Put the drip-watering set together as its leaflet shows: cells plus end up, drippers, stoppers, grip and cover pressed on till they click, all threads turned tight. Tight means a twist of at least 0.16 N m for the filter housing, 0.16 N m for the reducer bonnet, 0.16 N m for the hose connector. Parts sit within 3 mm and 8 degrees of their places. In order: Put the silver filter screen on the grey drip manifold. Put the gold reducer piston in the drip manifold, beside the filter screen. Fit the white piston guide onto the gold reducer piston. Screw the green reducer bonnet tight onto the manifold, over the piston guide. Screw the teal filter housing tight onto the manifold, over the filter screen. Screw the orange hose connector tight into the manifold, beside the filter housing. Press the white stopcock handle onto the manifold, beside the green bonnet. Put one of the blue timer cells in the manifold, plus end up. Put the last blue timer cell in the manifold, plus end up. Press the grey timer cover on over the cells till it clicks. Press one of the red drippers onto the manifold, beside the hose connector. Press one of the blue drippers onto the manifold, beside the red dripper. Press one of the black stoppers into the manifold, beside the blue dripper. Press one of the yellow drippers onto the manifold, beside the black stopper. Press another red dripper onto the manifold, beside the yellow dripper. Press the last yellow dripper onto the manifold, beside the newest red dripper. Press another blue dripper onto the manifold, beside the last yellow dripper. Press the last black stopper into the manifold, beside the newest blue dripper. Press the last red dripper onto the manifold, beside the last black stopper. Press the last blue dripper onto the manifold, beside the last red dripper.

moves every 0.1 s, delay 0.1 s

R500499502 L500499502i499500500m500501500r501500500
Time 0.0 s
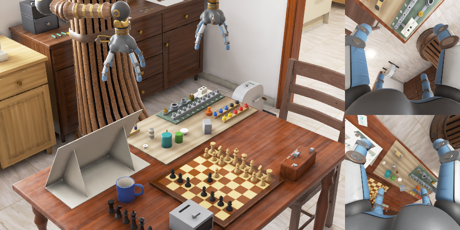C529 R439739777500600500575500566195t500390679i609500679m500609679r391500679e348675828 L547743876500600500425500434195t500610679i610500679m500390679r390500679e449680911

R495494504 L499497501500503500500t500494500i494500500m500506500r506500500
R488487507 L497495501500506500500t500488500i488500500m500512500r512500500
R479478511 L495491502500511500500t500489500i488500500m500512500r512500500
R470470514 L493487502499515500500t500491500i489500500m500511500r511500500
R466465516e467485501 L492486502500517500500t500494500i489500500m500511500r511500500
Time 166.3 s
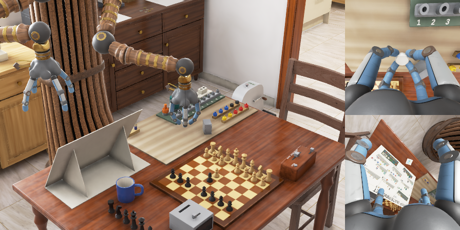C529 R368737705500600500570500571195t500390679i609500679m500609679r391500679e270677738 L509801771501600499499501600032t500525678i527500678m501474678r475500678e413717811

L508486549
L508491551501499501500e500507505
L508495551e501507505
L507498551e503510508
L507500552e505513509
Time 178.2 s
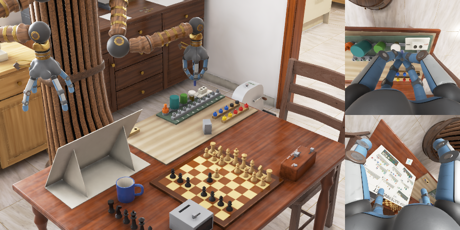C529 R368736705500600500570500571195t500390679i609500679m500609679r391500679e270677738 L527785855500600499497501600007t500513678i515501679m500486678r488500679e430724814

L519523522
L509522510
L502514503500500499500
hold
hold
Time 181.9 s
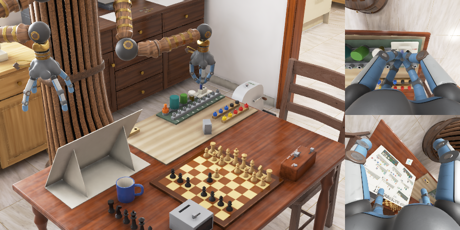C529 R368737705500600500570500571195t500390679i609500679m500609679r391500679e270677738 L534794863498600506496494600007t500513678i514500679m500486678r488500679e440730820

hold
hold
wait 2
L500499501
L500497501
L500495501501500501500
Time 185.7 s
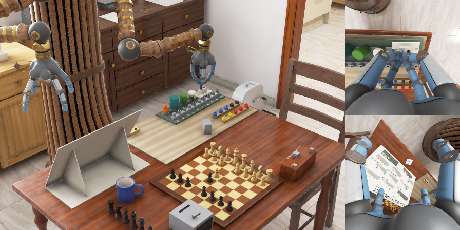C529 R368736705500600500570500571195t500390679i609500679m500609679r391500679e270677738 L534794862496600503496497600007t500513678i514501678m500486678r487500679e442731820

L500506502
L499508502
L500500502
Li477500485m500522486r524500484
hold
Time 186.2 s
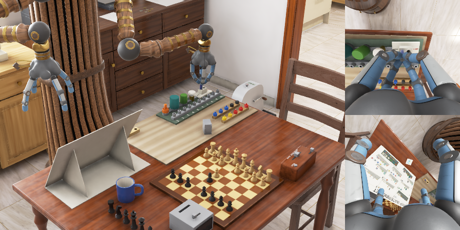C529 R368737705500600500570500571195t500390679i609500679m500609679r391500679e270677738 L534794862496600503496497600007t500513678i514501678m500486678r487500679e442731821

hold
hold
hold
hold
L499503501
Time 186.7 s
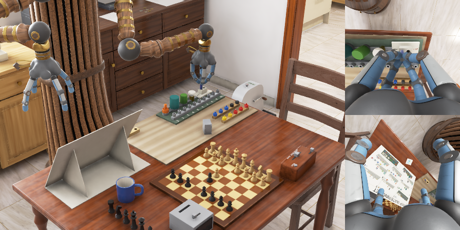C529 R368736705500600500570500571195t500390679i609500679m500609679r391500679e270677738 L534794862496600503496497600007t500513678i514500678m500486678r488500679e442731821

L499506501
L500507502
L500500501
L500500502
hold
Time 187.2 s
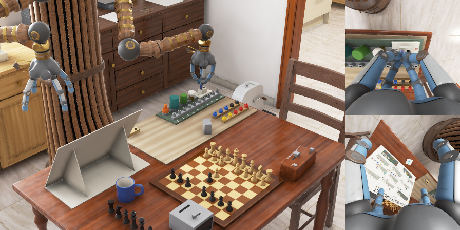C529 R368737705500600500570500571195t500390679i609500679m500609679r391500679e270677738 L534794862496600503496497600007t500513678i514500678m500486678r487500679e442731821

L499500502
hold
hold
hold
L500502502
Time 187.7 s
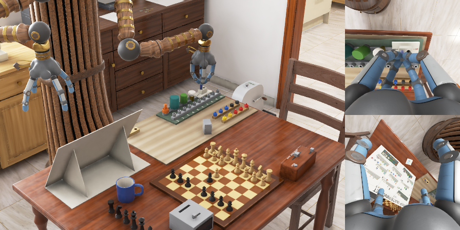C529 R368736705500600500570500571195t500390679i609500679m500609679r391500679e270677738 L534794862496600503496497600007t500513678i514500678m500486678r487500679e442731821

L500505502
L500507502
L500500501
L500500502
hold
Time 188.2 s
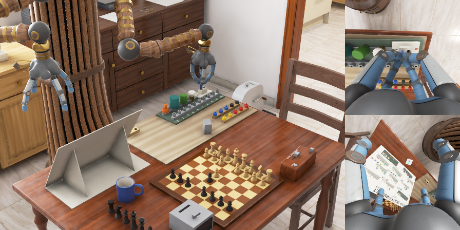C529 R368737705500600500570500571195t500390679i609500679m500609679r391500679e270677738 L534794862496600503496497600007t500513678i514500678m500486678r488500679e442731821

hold
hold
hold
hold
L500502502
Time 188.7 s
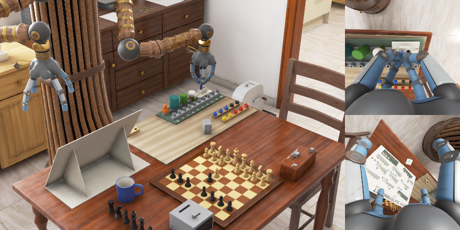C529 R368736705500600500570500571195t500390679i609500679m500609679r391500679e270677738 L534794862496600503496497600007t500513678i514500678m500486678r488500679e442731821

L499504502
L499506502
L500508502
L500500502
hold
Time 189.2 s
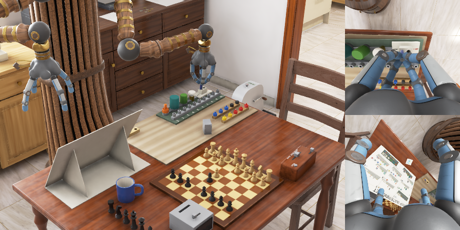C529 R368736705500600500570500571195t500390679i609500679m500609679r391500679e270677738 L535795862496600503496497600007t500513678i514500678m500486678r487500679e442731821

hold
hold
hold
hold
L500500502499500499500
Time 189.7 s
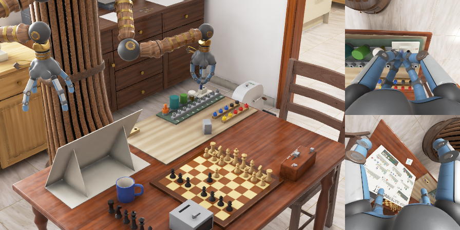C529 R368736705500600500570500571195t500390679i609500679m500609679r391500679e270677738 L534794862496600503496497600007t500513678i514500678m500486678r488500679e442732821

L499499502498500497500
L499499502498500496500
L499501502499500497500
L500503501
L500505502
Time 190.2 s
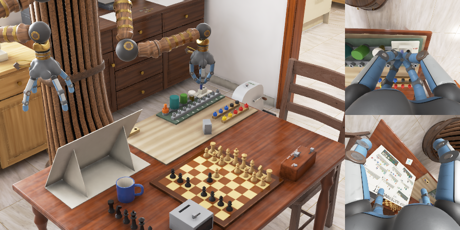C529 R368736705500600500570500571195t500390679i609500679m500609679r391500679e270677738 L534794863500600501496499600007t500513678i514500678m500486678r487500679e439732821

L500500502
hold
hold
hold
hold
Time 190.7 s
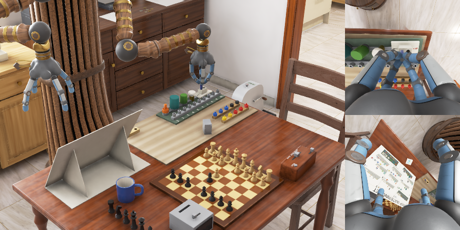C529 R368736705500600500570500571195t500390679i609500679m500609679r391500679e270677738 L534795863500600501496499600007t500513678i514500678m500486678r487500679e439732822

hold
L500499501
L500498501
L500498501499500500500
L500498502499500499500
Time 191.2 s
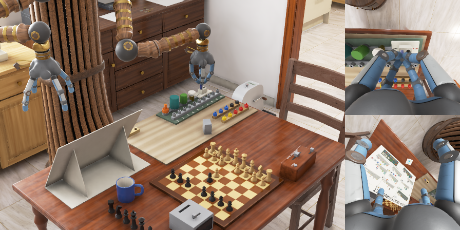C529 R368736705500600500570500571195t500390679i609500679m500609679r391500679e270677738 L534794863500600501496499600007t500513678i514500678m500486678r487500679e439732822

L500499502499500499500
L500502501
L500504501
L500505501
L500505501
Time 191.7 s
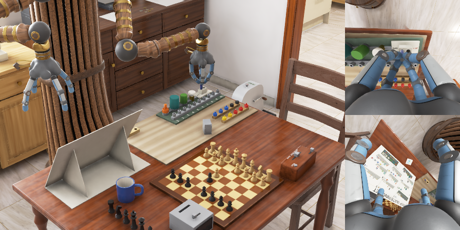C529 R368736705500600500570500571195t500390679i609500679m500609679r391500679e270677738 L534795863501600500496500600007t500513678i514500678m500486678r487500679e439732822

L500505501
L500505502
L500505502
L500505501
L500505500
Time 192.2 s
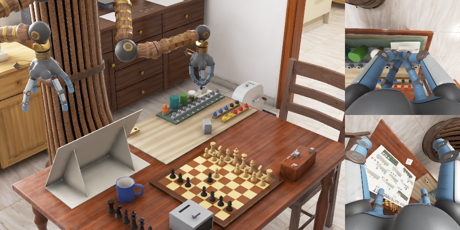C529 R368736705500600500570500571195t500390679i609500679m500609679r391500679e270677738 L534798863501600500496500600007t500513678i514500678m500486678r487500679e438733823

L499505501
L499505501
L500505501
L500505501
L500504502
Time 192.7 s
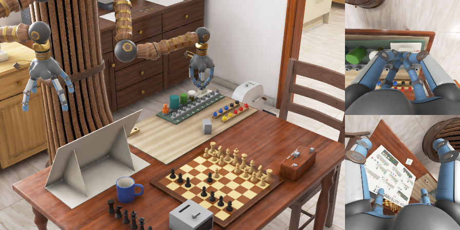C529 R368736705500600500570500571195t500390679i609500679m500609679r391500679e270677738 L534800863501600500496500600007t500513678i514500678m500486678r487500679e438734823

hold
L500503501
L500500501
hold
hold
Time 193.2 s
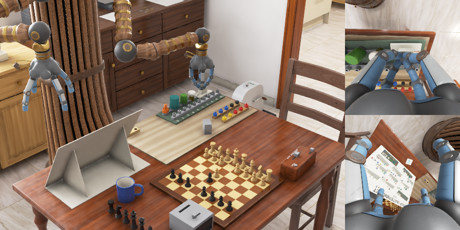C529 R368737705500600500570500571195t500390679i609500679m500609679r391500679e270677738 L534801863501600500496500600007t500513678i514501678m500486678r487500679e438734823

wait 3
Lt500492496i488500493m500511494r513500493
Lt500499500i499500500m500501500r501500500
Lt500501500i501500500m500499500r499500500
Lt500502500i501500500m500499500r498500500
Lt500502499i502500499m500498499r498500499
Lt500502499i502500499m500498499r498500499
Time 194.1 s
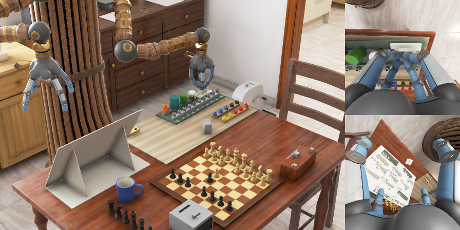C529 R368736705500600500570500571195t500390679i609500679m500609679r391500679e270677738 L534801863501600500496500600012t500515679i517501679m500484679r485500679e438734823

Lt500506500i507500500m500493500r492500500
Li506500500r493500500
Li504500501m500496501
hold
hold
hold
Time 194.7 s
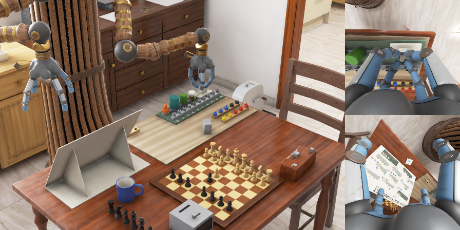C529 R368736705500600500570500571195t500390679i609500679m500609679r391500679e270677738 L534801863501600500496500600024t500522679i523501679m500478679r478500679e438734823

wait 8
L500489502t500506500i505499500m500494500r494500500
L498478500t500507500i506499500m500493500
L491475491
L482479481i503500500
L472488471e466486487
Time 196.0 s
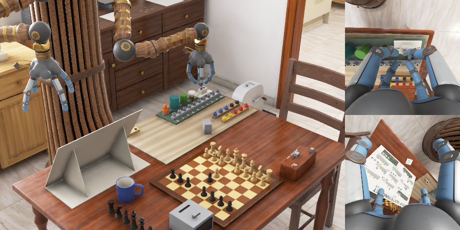C529 R368736705500600500570500571195t500390679i609500679m500609679r391500679e270677738 L531792860501600500496500600037t500528679i528500679m500472679r472500679e436733822

L465496465e457484487
L463499462e453483490
L463500462500501501500e454483494
L463500462e455483496
L464500462e456483498
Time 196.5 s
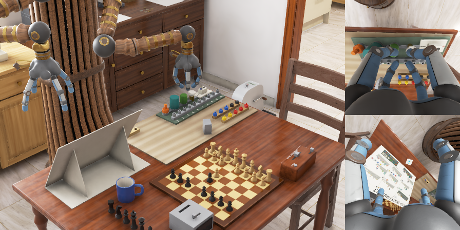C529 R368736705500600500570500571195t500390679i609500679m500609679r391500679e270677738 L512790840501600500497500600038t500529679i528500679m500471679r472500679e413724817

L463500461e458481499
L463499462e460480501
L463499462e462481503
L463499462e464481505
L463500461e466481506
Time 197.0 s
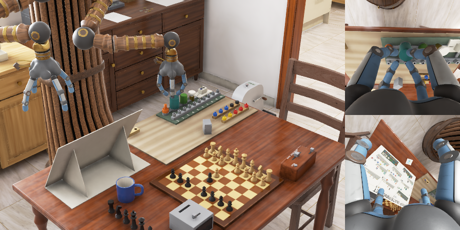C529 R368737705500600500570500571195t500390679i609500679m500609679r391500679e270677738 L492790818501600500497500600038t500529679i528500679m500471679r472500679e390715817

L463500462500501501500e469482506
L463500462e472483506
L463499462e474483507
L463499462e476483507
L463499461499501500500e479484506
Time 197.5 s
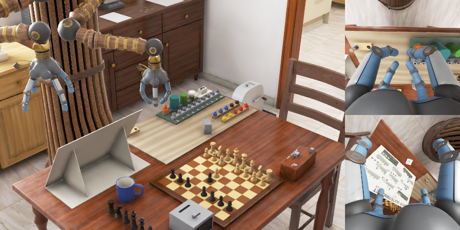C529 R368736705500600500570500571195t500390679i609500679m500609679r391500679e270677738 L472790796500600500498500600038t500529679i528500679m500471679r472500679e373705821

L463499462e482486506
L463499462e484487506
L464500462e487488504
L464502462e490490503
L466510465e495496503
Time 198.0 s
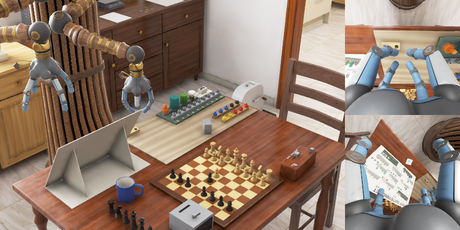C529 R368737705500600500570500571195t500390679i609500679m500609679r391500679e270677737 L452791775501600500499500600038t500529679i528500679m500471679r472500679e363697824

L470518470e499501502
L481522482499501501500
L492521493
L499513500
L500504502
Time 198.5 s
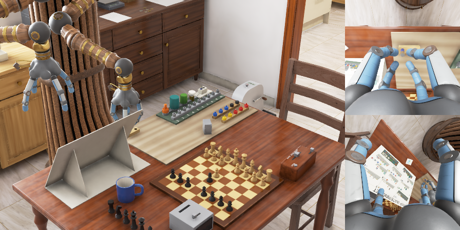C529 R368737705500600500570500571195t500390679i609500679m500609679r391500679e270677737 L441801763500600500499500600038t500529679i528500679m500471679r472500679e363698825

hold
hold
hold
hold
hold
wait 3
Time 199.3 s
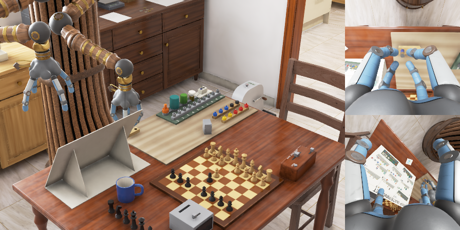C529 R368736705500600500570500571195t500390679i609500679m500609679r391500679e270677737 L441801763500600500499500600038t500529679i528500679m500471679r472500679e363699826

hold
L501505501t500496500i495500500m500505500r505500500
L501512501
L501515502t500496500i495500500m500505500r505500500
L500513502t500496500i494500500m500505500r505500500
L500509501t500496500i495500500m500505500r505500500
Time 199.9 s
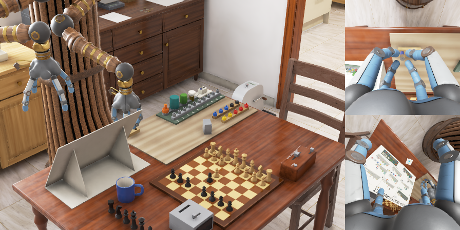C529 R368736705500600500570500571195t500390679i609500679m500609679r391500679e270677737 L441806763500600500500500600029t500524679i524500679m500476679r476500679e364702826

L500504501t500496500i494500500m500505500r505500500
L500501501t500496501i494500500m500506500r506500500
Lt500496501i494500500m500506500r506500500
Lt500495500i494500500m500506500r506500500
Lt500494499i494500499m500506499r506500499
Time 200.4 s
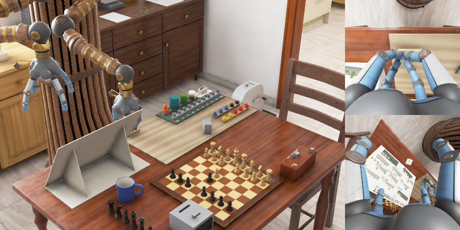C529 R368736705500600500570500571195t500390679i609500679m500609679r391500679e270677738 L441808763500600500499500600015t500518680i516500680m500483679r484500679e365703826

Lt500494499i498500499m500506499r501500499
Lt500499499i496500498m500503498r504500498
Lt500494496i487500493m500512493r512500493
Lt500488492i478500487m500520487r521500488
Lt500484490i474500483m500524484r526500484
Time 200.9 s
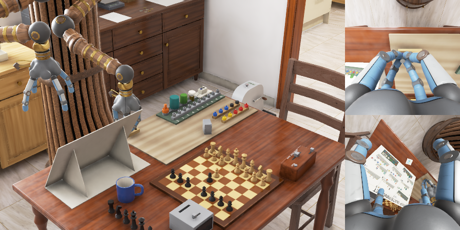C529 R368736705500600500570500571195t500390679i609500679m500609679r391500679e270677737 L441808763500600500499500600009t500515679i514500680m500486679r486500679e365703826

hold
Lr524500485
hold
L500497501m500523486
L500488502
L501476503e494486496
L505463507e492481495
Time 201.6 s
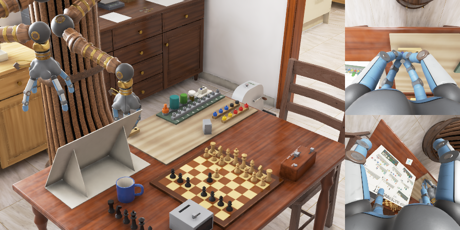C529 R368737705500600500570500571195t500390679i609500679m500609679r391500679e270677737 L441805764500600499499501600007t500514678i513500679m500487679r486500679e364702826

L512457514e493481496
L521461524e497487496
L528470532501499500500e502493494
L534480536e507499493
L536486538e511504492
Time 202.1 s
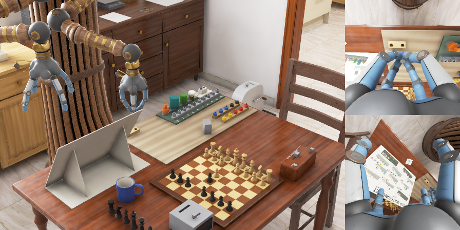C529 R368736705500600500570500571195t500390679i609500679m500609679r391500679e270677737 L451786775500600499499501600007t500514678i513500679m500487679r487500679e361694824

L537492540e514508492
L537496541e517511491
L536498540e520512491
L536500541e523514491
L537500541e525515490
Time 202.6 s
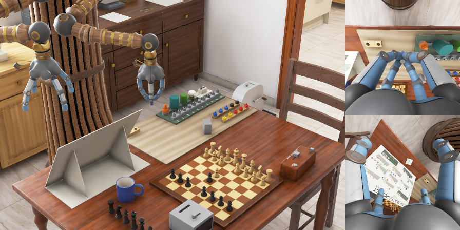C529 R368736705500600500570500571195t500390679i609500679m500609679r391500679e270677738 L471783796500600500499500600007t500514678i513500679m500487679r487500679e369699820

L537500540e528515490
L537499540500499500500e530516491
L537499540e532516491
L536500540e535517492
L536500541501499499500e537517493
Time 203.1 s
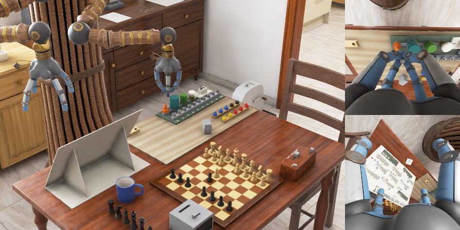C529 R368737705500600500570500571195t500390679i609500679m500609679r391500679e270677738 L491783817500600499498501600007t500514678i513500679m500487679r487500679e386707815

L536500540e539517495
L536500540e542517496
L537499540e545516498
L536499541e546516500
L536500541e547516503
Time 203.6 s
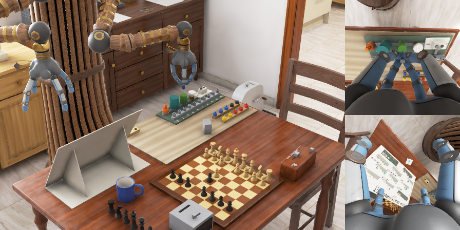C529 R368736705500600500570500571195t500390679i609500679m500609679r391500679e270677738 L511783838500600500497500600007t500514678i513500679m500487679r487500679e409717812

L536500540e548515505
L536501540e548514508
L536504539500499499500e547513510
L533512537e542513513
L528520532e534513515
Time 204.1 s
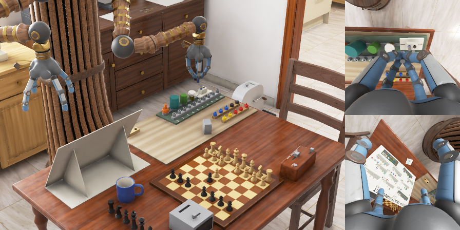C529 R368736705500600500570500571195t500390679i609500679m500609679r391500679e270677738 L531784859500600500497500600007t500514678i513500679m500487679r487500679e436725815

L518523520e519510512
L507522510
L501513503
hold
L500500500
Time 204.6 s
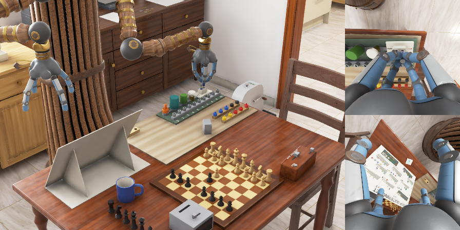C529 R368736705500600500570500571195t500390679i609500679m500609679r391500679e270677738 L537794867500600500496500600007t500514678i513500679m500487679r487500679e445730820

hold
hold
hold
L500499501499500500500
hold
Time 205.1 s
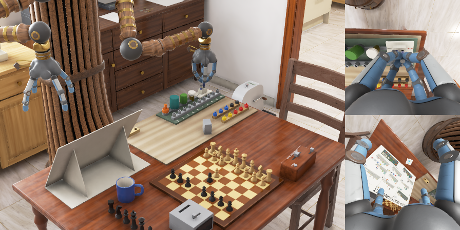C529 R368736705500600500570500571195t500390679i609500679m500609679r391500679e270677738 L538794867501600500496500600007t500514678i513500679m500487679r487500679e445730820

hold
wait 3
L500503501500500501500
L500505501
L501505502
L500505502i475499484
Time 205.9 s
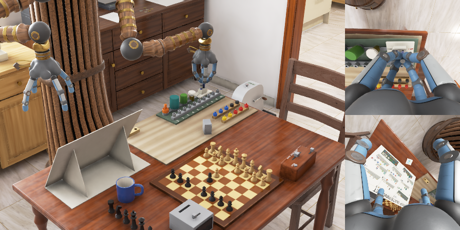C529 R368736705500600500570500571195t500390679i609500679m500609679r391500679e270677738 L538795866500600500496500600007t500514678i513500679m500487679r487500679e445730821

L500505501
L500505501
L500505501
L499505501
L499505501
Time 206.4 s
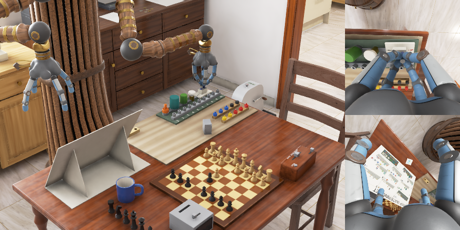C529 R368736705500600500570500571195t500390679i609500679m500609679r391500679e270677738 L538798866500600500496500600007t500514678i513500679m500487679r486500679e445731821

L500505502
L500505501
L500505501
L500505501
L500505502
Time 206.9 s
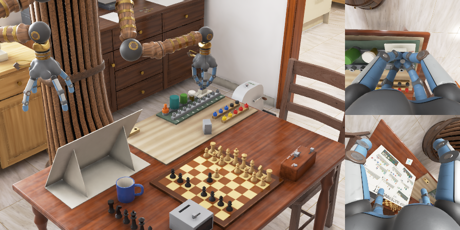C529 R368736705500600500570500571195t500390679i609500679m500609679r391500679e270677738 L538801866500600500496500600007t500514678i513500679m500487679r486500679e444732822

L500505502
L500505501e501498499
L500500501
hold
hold
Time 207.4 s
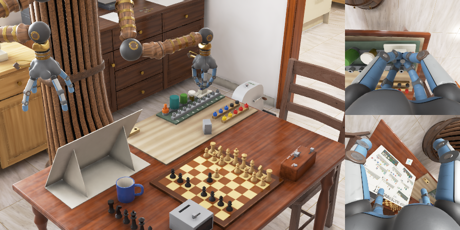C529 R368737705500600500570500571195t500390679i609500679m500609679r391500679e270677738 L538802867500600500496500600007t500514678i513500679m500487679r486500679e445732822

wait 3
Lt500486492i476499485m500522486r523500486
Lt500493497i488499494m500511494r512500494e499503502
Lt500501500i500500501m500500501r501500500
Li501500500m500499500r499500500
Lt500501499i502500499m500499499r499500499
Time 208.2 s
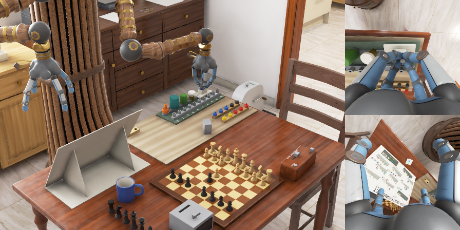C529 R368737705500600500570500571195t500390679i609500679m500609679r391500679e270677738 L538802867500600500496500600009t500515679i514500680m500486679r486500680e444733823

Lt500502499i502500499m500498499r498500499
Lt500503499i503500499m500497499r497500499
Lt500510500i511500500m500489500r489500500
Lt500514501i519500500m500485500r483500500
Li515500500m500486500r486500500
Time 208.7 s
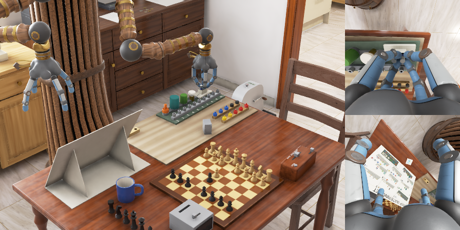C529 R368736705500600500570500571195t500390679i609500679m500609679r391500679e270677738 L538803867500600500496500600018t500520678i518500679m500482678r481500678e444733823

Li508500500r492500500
hold
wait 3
L500499501
hold
hold
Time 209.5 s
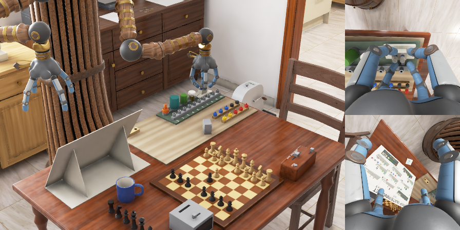C529 R368736705500600500570500571195t500390679i609500679m500609679r391500679e270677738 L538802866500600500496500600043t500532679i532500679m500468678r468500678e444733823

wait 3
L499501501
hold
hold
L500498502t500501500i501500500m500499500r499500500
L500489502t500507500i506500500m500494500r494500500
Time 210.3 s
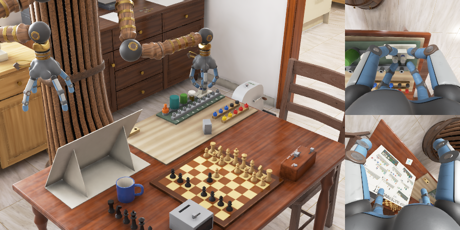C529 R368736705500600500570500571195t500390679i609500679m500609679r391500679e270677738 L537803866500600500496500600043t500532679i532500679m500468678r468500679e444733823

L500480500t500512500i512500500m500488500r488500500
L500479494t500515500i515500500m500485500r485500500
L500484485t500510500
L500491471500499500500e493487487
L499497457e488484484
